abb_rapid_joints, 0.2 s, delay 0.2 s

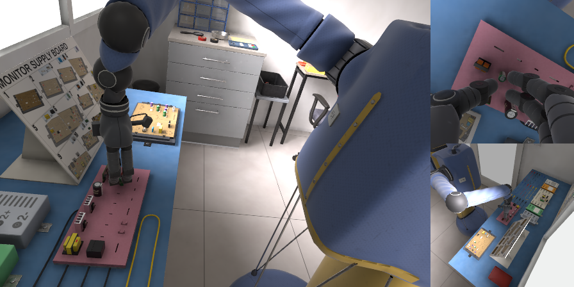R joints 112 15 -112 111 -68 15 62, 657 56 55, -1 1 -100, -55 84 1, 12, tips 0 -18 176, 15 17 178, -15 16 178. Torso joints 577. Camera 427 577 531, 0 -84 -53, -98 -11 17
MoveAbsJ [112.2,14.8,-111.7,110.7,-67.6,15.0,61.6], vmax, fine, tool0;
g_MoveTo 12.1;
Set_thumb [0.0,-18.0,176.4];
Set_index [15.2,17.0,178.3];
Set_middle [-15.2,16.0,177.9];
Set_torso [577.5];

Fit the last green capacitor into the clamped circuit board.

MoveAbsJ [111.2,14.6,-112.0,110.6,-67.3,13.9,61.6], vmax, fine, tool0;
g_MoveTo 12.3;
Set_thumb [0.0,-17.6,176.5];
Set_index [15.2,17.5,178.0];
Set_middle [-15.2,15.5,177.4];
